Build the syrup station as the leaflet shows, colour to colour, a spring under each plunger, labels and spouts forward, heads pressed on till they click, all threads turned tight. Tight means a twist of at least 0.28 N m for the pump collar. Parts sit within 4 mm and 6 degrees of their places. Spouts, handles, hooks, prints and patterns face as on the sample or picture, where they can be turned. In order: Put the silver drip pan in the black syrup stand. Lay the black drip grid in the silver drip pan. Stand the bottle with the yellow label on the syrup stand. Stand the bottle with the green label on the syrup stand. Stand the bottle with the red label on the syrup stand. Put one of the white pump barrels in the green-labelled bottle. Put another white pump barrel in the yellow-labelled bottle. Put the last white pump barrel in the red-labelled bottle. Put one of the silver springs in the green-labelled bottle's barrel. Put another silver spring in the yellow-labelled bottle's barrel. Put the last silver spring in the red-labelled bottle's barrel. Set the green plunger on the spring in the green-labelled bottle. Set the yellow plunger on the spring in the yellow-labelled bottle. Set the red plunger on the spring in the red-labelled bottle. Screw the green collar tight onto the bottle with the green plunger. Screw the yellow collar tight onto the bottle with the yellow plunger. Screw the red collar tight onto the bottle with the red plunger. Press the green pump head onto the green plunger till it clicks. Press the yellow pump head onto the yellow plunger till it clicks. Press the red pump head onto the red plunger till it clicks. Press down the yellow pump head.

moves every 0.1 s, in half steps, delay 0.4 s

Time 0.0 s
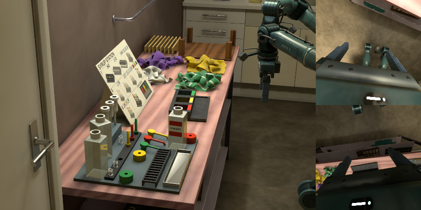C523 R609657735500600500487500401110e647616797 L593663664499600500513500599110e633622603

hold
R500496500 L500496500
R500488500e500488500 L500488500e500488500
R500478500e500476500 L500478500e500476500
R500468500e500466500 L500468500e500466500
R500458500e500460500 L500458500e500460500
R500448500e500454498 L500448500e500454502
R500448500e500454498 L502448500e500454502
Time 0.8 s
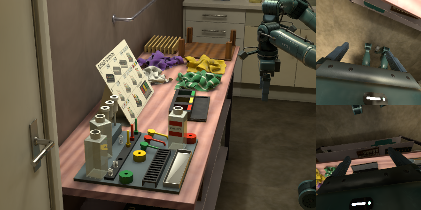C523 R609654735500600500487500401110e648613797 L593660664499600500513500599110e633619603

R500454500e500458500 L500456500e500458500
R500458500e500458500 L500460500e500458500
R500460500e500458500 L500460500e500458500
R500460500e500458500 L500458500e500458500
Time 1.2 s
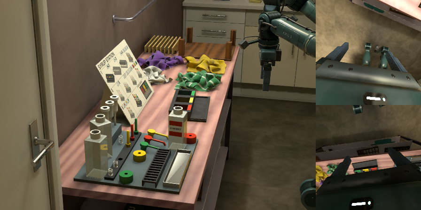C523 R609644735500600500487500401110e648604797 L593650664499600500513500599110e633610603

R500458500e500458500 L500458500e500458500
R500458500e500458500 L500456500e500458500
R500460500e500458500 L500460500e500458500
R500460500e500458500 L500460500e500460500
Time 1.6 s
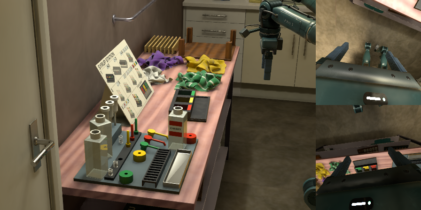C523 R609635735500600500487500401110e648594796 L593640664499600500513500599110e633600603

R500460500e500460500 L500460500e500460500
R500460500e500460500 L500460500e500460500
R500460500e500460500 L500460500e500460500
R500458500e500460500 L500460500e500460500
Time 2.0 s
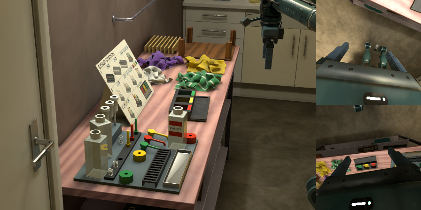C523 R609626735500600500487500401110e648585796 L593631664499600500513500599110e633591603

R500460500e500460500 L500462500e500460500
R500462500e500460500 L500462500e500460500
R500464500e500462502 L500464500e500462500
R500470500e498464502 L500470500e498464498
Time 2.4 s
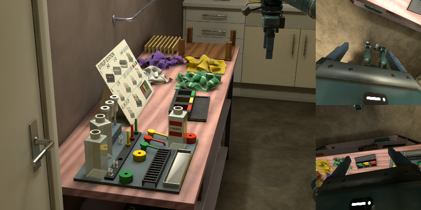C523 R609617735500600500487500401110e648576796 L593622664499600500513500599110e633583603

R500480500e498472504 L500480500e498472498
L500490500
hold
hold
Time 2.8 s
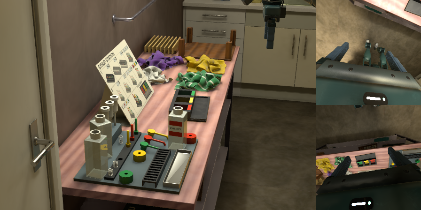C523 R609609735500600500487500401110e647568797 L593615664499600500513500599110e633574603

hold
hold
hold
B502502501
